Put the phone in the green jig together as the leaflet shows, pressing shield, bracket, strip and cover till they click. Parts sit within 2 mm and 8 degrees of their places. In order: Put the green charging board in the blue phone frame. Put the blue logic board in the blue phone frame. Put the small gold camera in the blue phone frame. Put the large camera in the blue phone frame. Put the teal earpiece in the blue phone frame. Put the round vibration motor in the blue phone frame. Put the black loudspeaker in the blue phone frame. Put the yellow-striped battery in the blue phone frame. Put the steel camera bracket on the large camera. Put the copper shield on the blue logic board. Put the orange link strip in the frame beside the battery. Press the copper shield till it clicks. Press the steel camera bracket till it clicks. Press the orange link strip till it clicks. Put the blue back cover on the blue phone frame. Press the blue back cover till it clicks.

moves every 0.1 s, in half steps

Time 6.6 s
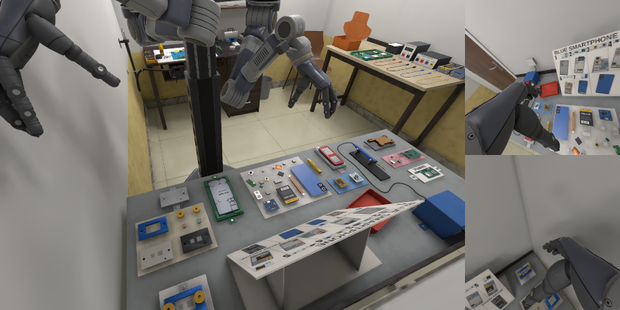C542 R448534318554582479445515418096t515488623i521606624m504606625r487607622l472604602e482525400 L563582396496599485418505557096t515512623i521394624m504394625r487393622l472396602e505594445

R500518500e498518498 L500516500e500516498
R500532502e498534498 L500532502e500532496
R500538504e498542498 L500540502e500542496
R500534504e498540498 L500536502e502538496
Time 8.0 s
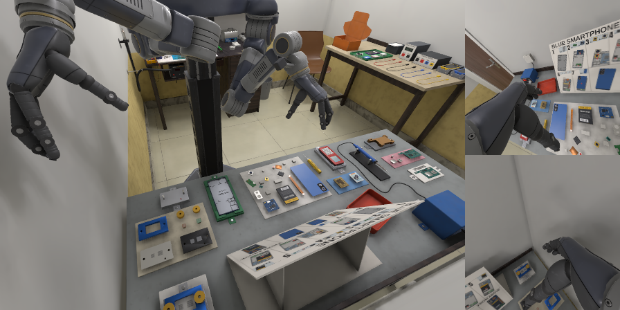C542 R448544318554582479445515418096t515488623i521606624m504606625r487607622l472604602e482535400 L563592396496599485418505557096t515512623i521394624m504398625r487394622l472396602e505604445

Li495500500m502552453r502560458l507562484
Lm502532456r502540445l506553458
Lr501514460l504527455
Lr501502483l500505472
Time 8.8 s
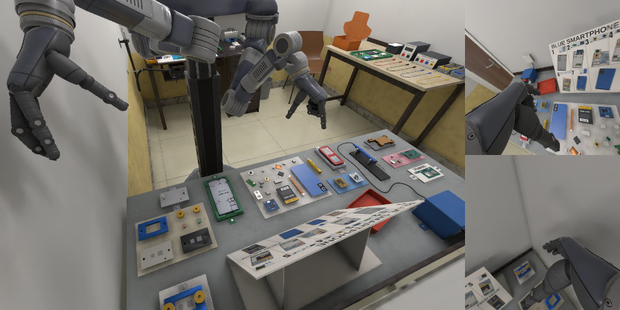C542 R448544318554582479445515418096t515488623i521606624m504606625r487607622l472604602e482535400 L563592396496599486418505558072t515512623i515395624m506457575r490460567l479462562e505604445

L502500486500516490500e516510506
L500502476502528482500l500499499e528518510
L498506466504540476500e536524514
L496514460504550472500e544530520
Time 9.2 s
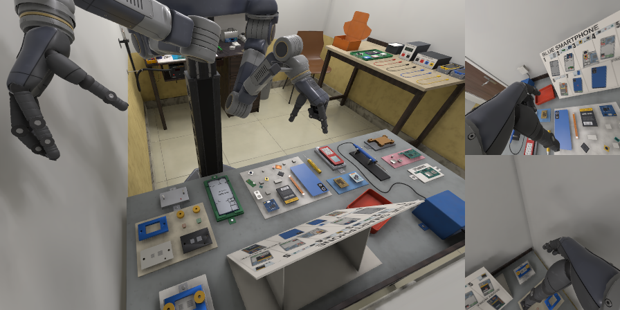C542 R448544318554582479445515418096t515488623i521606624m504606625r487607622l472604602e482535400 L563593390505599488433513574072t515512623i515395624m506457575r490460566l479461560e511607447

L488524458506558470500e548534529
L478536458508566468500e552534537
L470550462510570470500e552534545
L460566470510574474500e549534553
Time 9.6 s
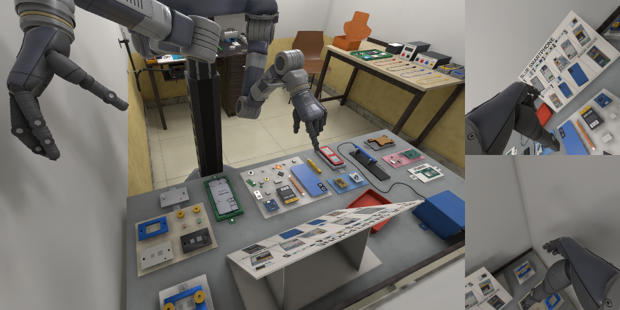C542 R448544318554582479445515418096t515488623i521606624m504606625r487607622l472604602e482535400 L561599381521597488473517595072t515512623i515395624m506457575r490460566l479461560e521614454

L450580479508576478500e545534560
L442592491506574484500e539530564
L436596503506570492500e533524566
L430592515502564500500e525518566
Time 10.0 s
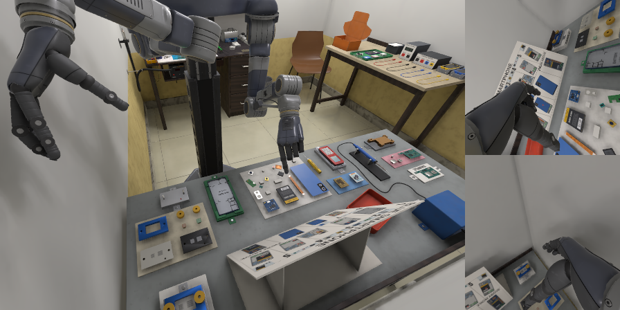C542 R448544318554582479445515418096t515488623i521606624m504606625r487607622l472604602e482535400 L548620377526594480536509593072t515512623i515395624m506457575r490460566l479461560e530621468

L428586525500556508500e515514564
L430576529498548512500e507512558
L434562531496540514500e503508552
L442550529494530516500e500504544
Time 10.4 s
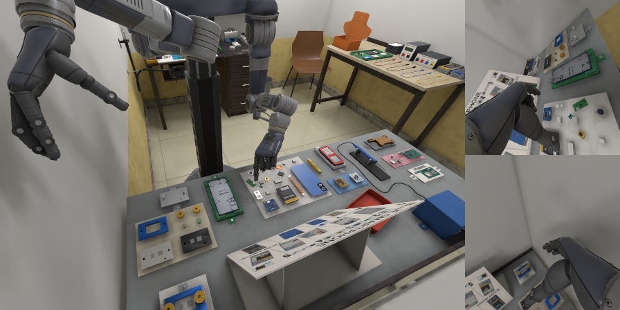C542 R448544318554582479445515418096t515488623i521606624m504606625r487607622l472604602e482535400 L531637382510595472567515573072t515512623i515395624m506457575r490460566l479461560e532624482

L454536524494522514500e498502534
L466524520496514512500
L480514514498508508500
L490506506
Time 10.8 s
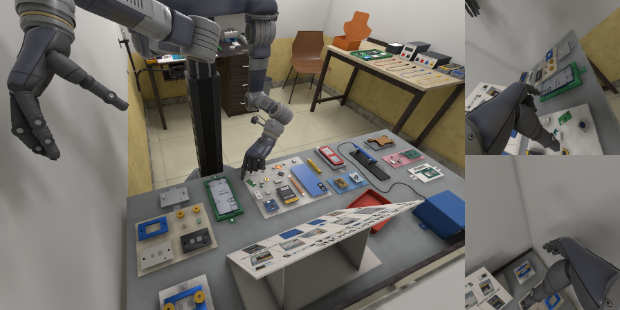C542 R448544318554582479445515418096t515488623i521606624m504606625r487607622l472604602e482535400 L523644386498595468574523563072t515512623i515395624m506457575r490460566l479461560e531624488

hold
hold
hold
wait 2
L500496504
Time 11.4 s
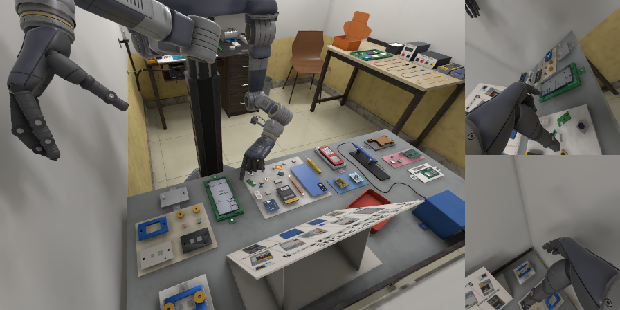C542 R448544318554582479445515418096t515488623i521606624m504606625r487607622l472604602e482535400 L523644386498595468574523563072t515512623i515395624m506457575r490460566l479461560e531624488

hold
hold
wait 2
L500500500502502500500t500495502i500511502
L500500500504502500500t500488501i500517498
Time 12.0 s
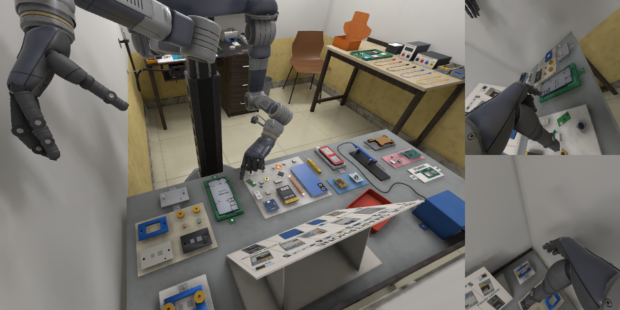C542 R448544318554582479445515418096t515488623i521606624m504606625r487607622l472604602e482535400 L523644386498595469574523563070t515512623i515397624m506457575r490460566l479461560e531624488

L500500500504502500500t500489501i500516497
L498500502506504500500t500489499i500512489
L498500502508504500500t500491495i501512485
L500500500508504500500t500488488i501511487
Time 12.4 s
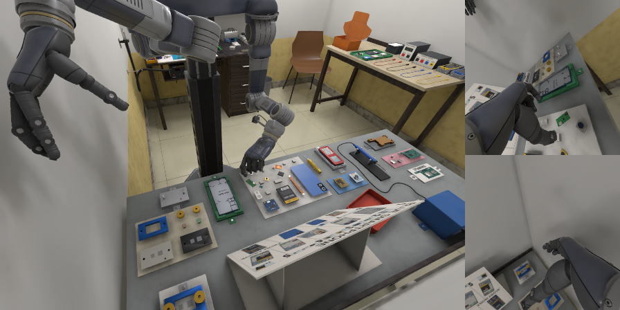C542 R448544318554582479445515418096t515488623i521606624m504606625r487607622l472604602e482535400 L523644386497596473576520562044t515497623i515418615m506457575r490460566l479461560e532624485

L500500500508504498500t500488484i501510493
L500500500510504498500t501489486i501509498
L498504502510504500500t501488492i501505499
L498504500510504500500t501490497i501505500
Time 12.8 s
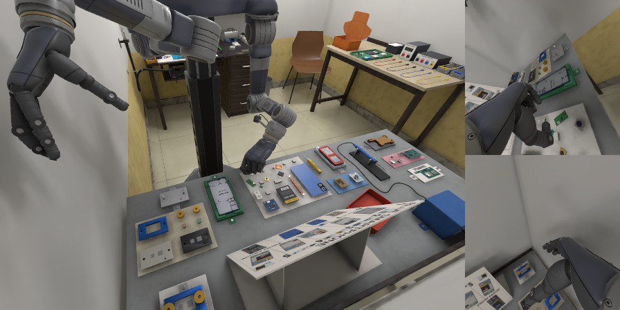C542 R448544318554582479445515418096t515488623i521606624m504606625r487607622l472604602e482535400 L523645386497598480578515561024t516482607i517430608m506457575r490460566l479461560e534623481

L500506500510506498500t500496499
L500510500510506498500t500499500
L500514502510504500500
L498514502508504500500t501497500
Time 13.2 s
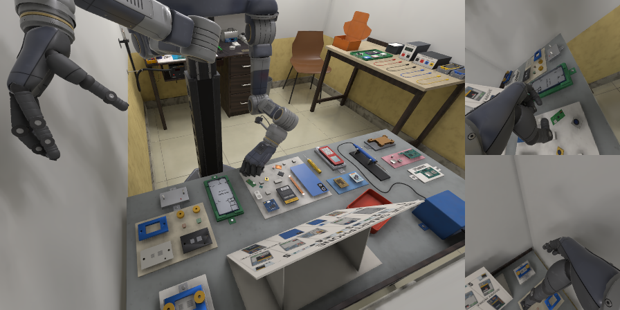C542 R448544318554582479445515418096t515488623i521606624m504606625r487607622l472604602e482535400 L523647386497599488580510559018t517477606i518433608m506457575r490460566l479461560e535623476

L498516502508504498500t500499500i500501500
L500518500506504498500t500498500i500504499m500500498r500500499l500500499
L500520500506502500500t500498500i500501500m500500499r500499500
L500520500506502500500i500502499r500500499
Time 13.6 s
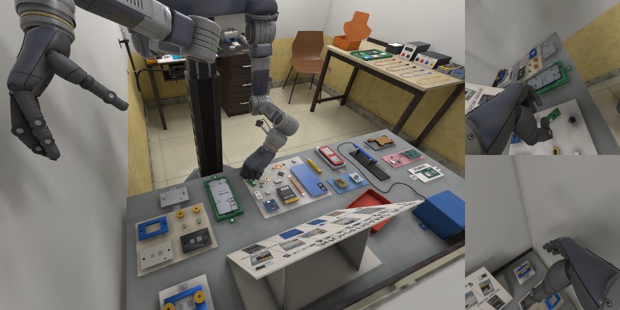C542 R448544318554582479445515418096t515488623i521606624m504606625r487607622l472604602e482535400 L522651386497600494582506557014t517475606i518435607m506457573r490460566l479461559e536622474

L498516500504502498500i500498500m500500501r500500501
L498514502504502498500
L500514502
L500512502502502500500
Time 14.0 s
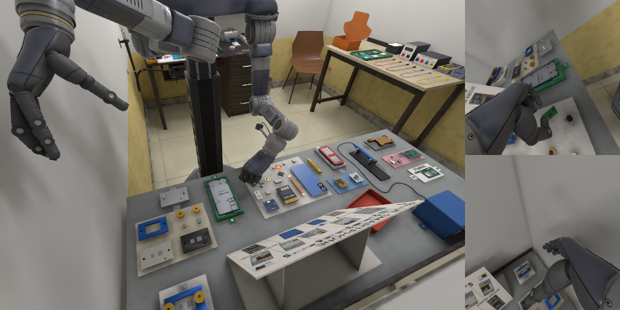C542 R448544318554582479445515418096t515488623i521606624m504606625r487607622l472604602e482535400 L522655386498600497583504556013t517473606i518433607m506457574r490460566l479461559e536622473

L500510502
L500508500502500500500
L500508500
L500506502
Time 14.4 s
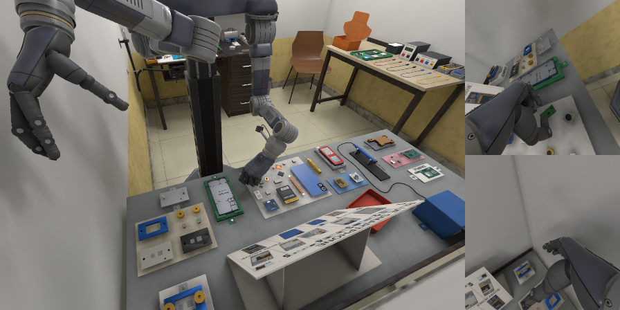C542 R448544318554582479445515418096t515488623i521606624m504606625r487607622l472604602e482535400 L522657386497600499583503556014t517473606i518433607m506457574r490460566l479461559e536622472

L500504504
L500502502
hold
hold
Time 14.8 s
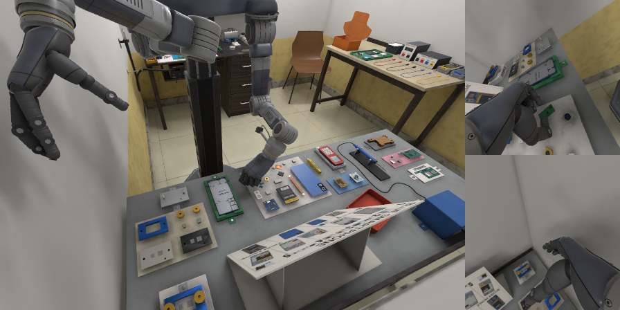C542 R448544318554582479445515418096t515488623i521606624m504606625r487607622l472604602e482535400 L522658386497600499583503556014t517473606i518433607m506457574r490460566l479461559e536622473

L500506500
L500512500
L500512500
L500512502
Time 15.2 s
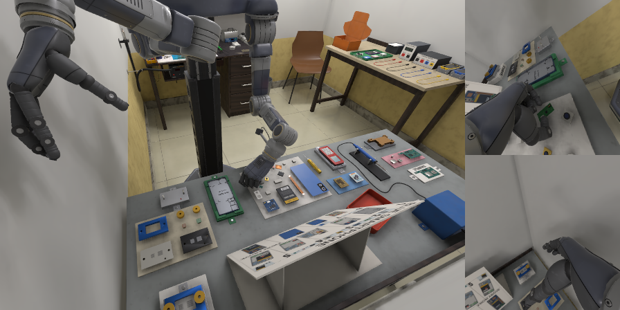C542 R448544318554582479445515418096t515488623i521606624m504606625r487607622l472604602e482535400 L522660386497600499583503556014t517473606i518433607m506457574r490460566l479461559e536622473

L500510502
L500506502
hold
hold
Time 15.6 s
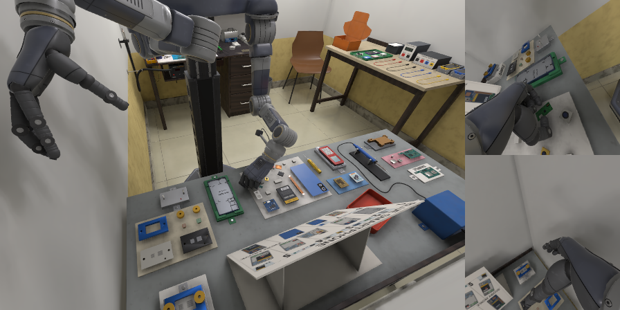C542 R448544318554582479445515418096t515488623i521606624m504606625r487607622l472604602e482535400 L522662386498600499583503556013t517473606i518433607m506457574r490460566l479461559e536622473

Lt500495500i500505500
hold
hold
Li500505500
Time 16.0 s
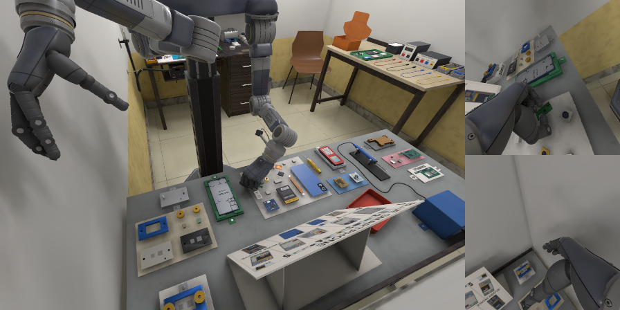C542 R448544318554582479445515418096t515488623i521606624m504606625r487607622l472604602e482535400 L522662386498600499583503556008t517470606i518437607m506457574r490460566l479461559e536622473

hold
Lt500500501i500500501
Lt500500499i500502499m500500499r500500499
Lt501498498i501503498m500500497r500500497l501500498
L500500502
L500494502t501497499i501504499m500500497r500500497l501500497
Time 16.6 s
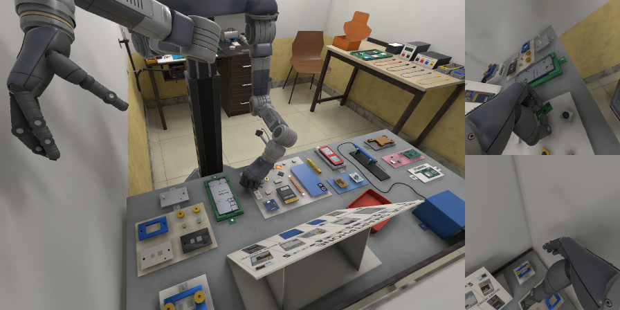C542 R448544318554582479445515418096t515488623i521606624m504606625r487607622l472604602e482535400 L522662386497600499583503556007t518469606i518438607m506457572r490460564l479461558e536622473

L500488502m500500497r500500497
L500482502t499497499m500500497r500500497l500500497
L500480502i500505498m500500497r500500497
L500480502
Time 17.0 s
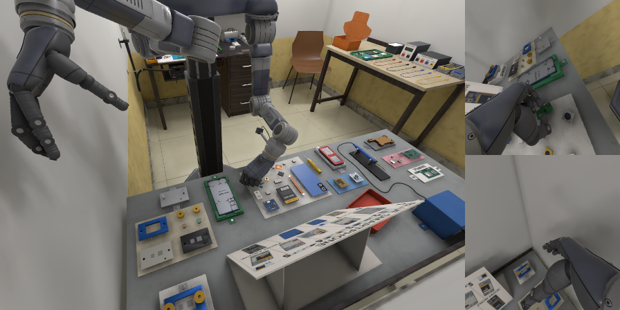C542 R448544318554582479445515418096t515488623i521606624m504606625r487607622l472604602e482535400 L522659386497600499583503556007t518469606i518438608m506457568r490460561l479461555e536622472

L500484502m500500497r500499498l500499498
hold
hold
Lm500499498r499499499l500499499
hold
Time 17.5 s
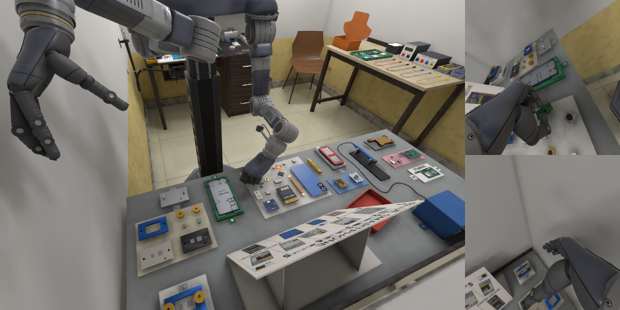C542 R448544318554582479445515418096t515488623i521606624m504606625r487607622l472604602e482535400 L522657386497600499583503556007t518469606i518438608m506457565r490459559l479460553e536622472

L498494502496494500500
L496486504492486500500r500499499
L492480506486478500500
L484478504482472502500
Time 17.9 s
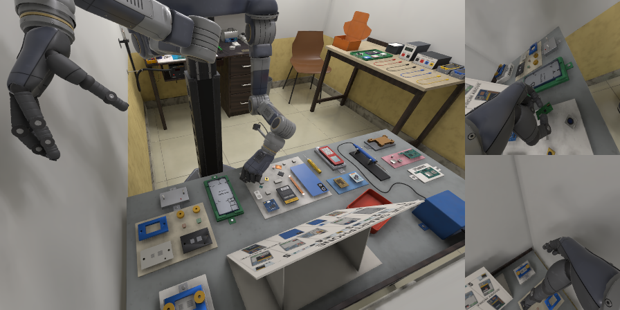C542 R448544318554582479445515418096t515488623i521606624m504606625r487607622l472604602e482535400 L522654386498600492577506564007t518469606i518438608m506456564r490458558l478459552e534623477

L478478504480468504500
L472480504480468506500
L468482504480470510500
L464486504478472514500
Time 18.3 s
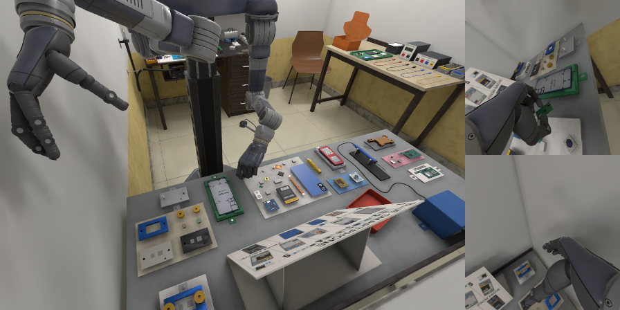C542 R448544318554582479445515418096t515488623i521606624m504606625r487607622l472604602e482535400 L517650386498598479561518577007t518469606i518438608m506456564r490458558l478459552e531624490

L462490504480472516500
L458492504484470516500
L454494502490468518500
L450494501498468518500
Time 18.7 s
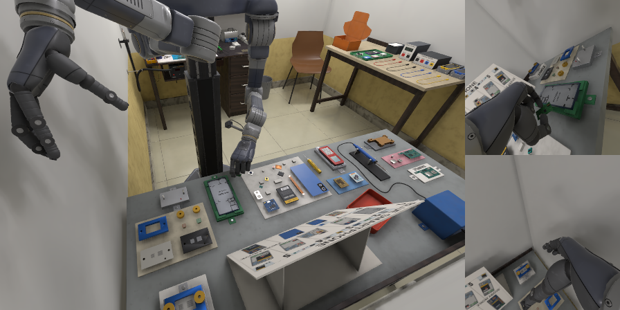C542 R448544318554582479445515418096t515488623i521606624m504606625r487607622l472604602e482535400 L506648385492593464536536586007t518469606i518438608m506456564r490458558l478459552e530623501

L448496499508470516500
L452500497516470512500
L458504496522470508500
L464504496526472504500
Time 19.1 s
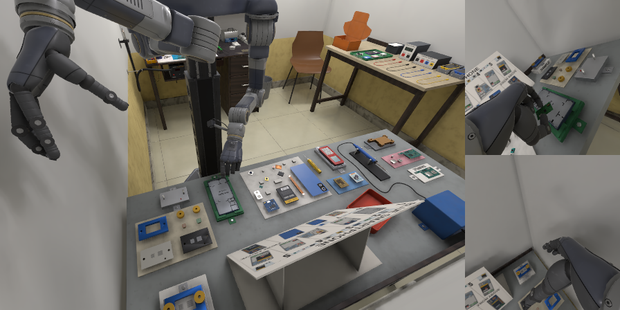C542 R448544318554582479445515418096t515488623i521606624m504606625r487607622l472604602e482535400 L495648385491596472513529595007t518469606i518438608m506456564r490458558l478459552e532624495

L468506496528472502500
L472508496528472502500
L474510498528472500500
L478514498528474498500
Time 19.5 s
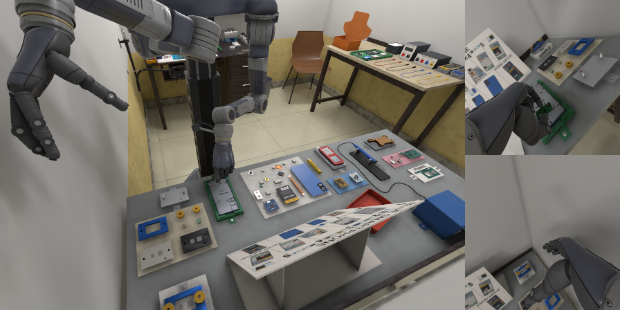C542 R448544318553582479445515418096t515488623i521606624m504606625r487607622l472604602e482535400 L489650384493599492491508599007t518469606i518438608m506456564r490458558l478459552e532623478

L482516496528476498500
L488518498526476496500
L494516500520480496500
L498512500514488498500
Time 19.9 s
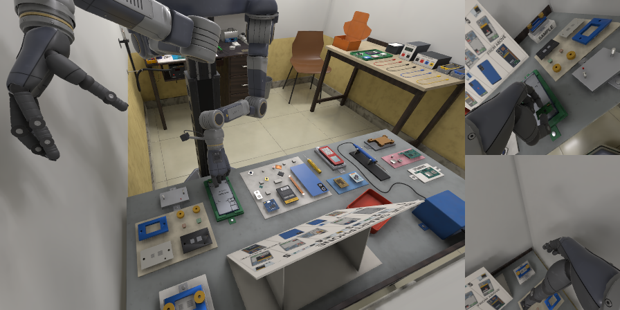C542 R448544318554582479445515418096t515488623i521606624m504606625r487607622l472604602e482535400 L486654384496599510474489596007t518469606i518438608m506456564r490458558l478459552e529620465

L500508500508494500500
hold
hold
hold
L500502504t499499499m500500501
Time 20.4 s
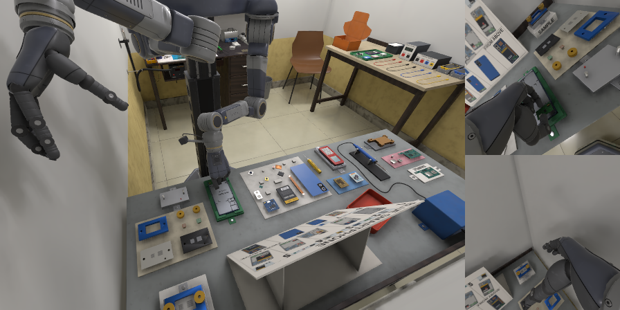C542 R448544318554582479445515418096t515488623i521606624m504606625r487607622l472604602e482535400 L486656384495599513471486595007t518469606i518438608m506456564r490458558l478459552e528619464

L502508504i501504498m500500502r500500501l500500501
L502510504498502500500t499500499l500500502
L502508504i501503498m500501503r500501502
Li500503499r500501502l501501502
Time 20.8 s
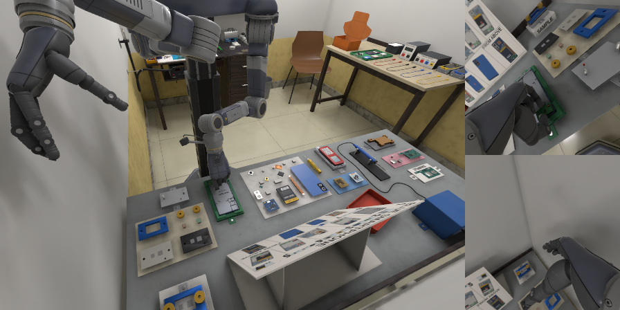C542 R448544318554582479445515418096t515488623i521606624m504606625r487607622l472604602e482535400 L486658384495599513472487595008t517470606i518439608m506456566r490458559l478459554e528620465

L500502502i500502500m500500502
Lt500499500i500501500m500499499r500499500l500500499
Lt500501500i500499500m500499498r500499499
Lt500502500i500497499
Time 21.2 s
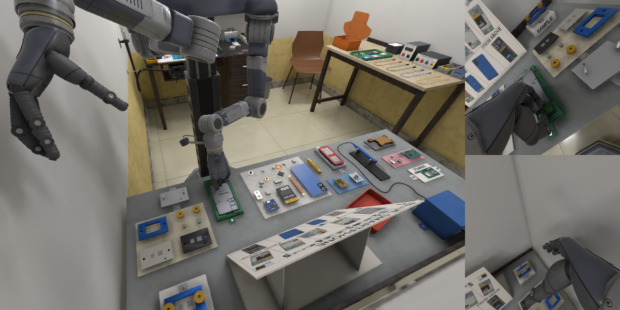C542 R448544318554582479445515418096t515488623i521606624m504606625r487607622l472604602e482535400 L486658384496599513472487595008t517469606i518438608m506456567r490458560l478460554e528620465

Lt500504501i500496500r500500499
Lt500502500m500501503r500500502l500500502
Lm500501505l501501504
L500492502m500501505
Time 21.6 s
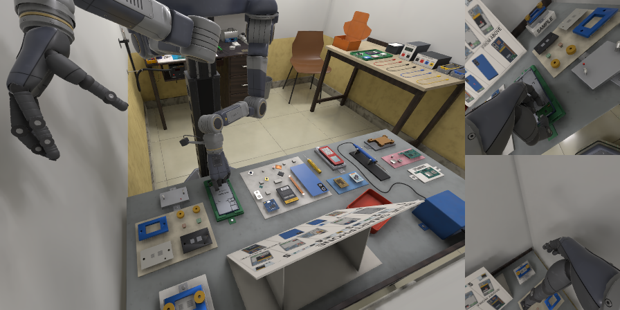C542 R448544318554582479445515418096t515488623i521606624m504606625r487607622l472604602e482535400 L486658384495599513472487595012t517472606i518435608m506456568r490458561l478460555e528620465

L500486502m500500504r500500502l501501503
L502484502m500500503r500500502
L502488502m500500503l500500502
L500492502r500500502l500500502
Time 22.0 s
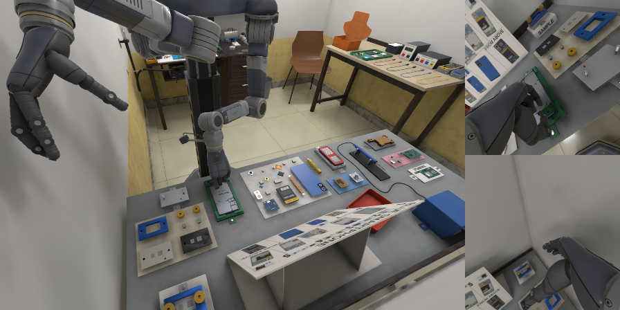C542 R448544318554582479445515418096t515488623i521606624m504606625r487607622l472604602e482535400 L486655385496599513472487595012t517472606i518435608m506457573r490458563l479461558e528620465

L500496502
Lr500501501
Lr500501501
Lt500504500i499496499
L504490502490498502500t499512501i498488500r500501501
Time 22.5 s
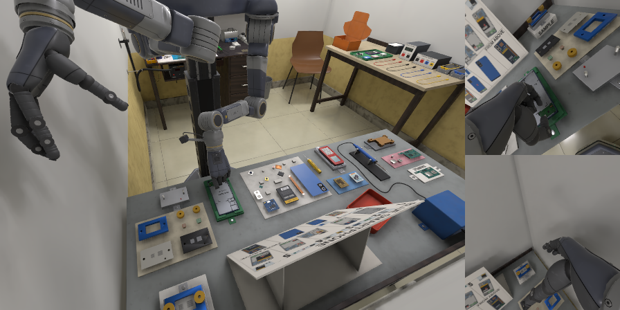C542 R448544318554582479445515418096t515488623i521606624m504606625r487607622l472604602e482535400 L486655384495599512472488595015t517474606i518433608m506457574r490459565l479461560e528620464

L508482502480498504500t498511501r500501501
L520476500472498506500t499508501i499492500
L532476492466496506500
L546478486464494504500
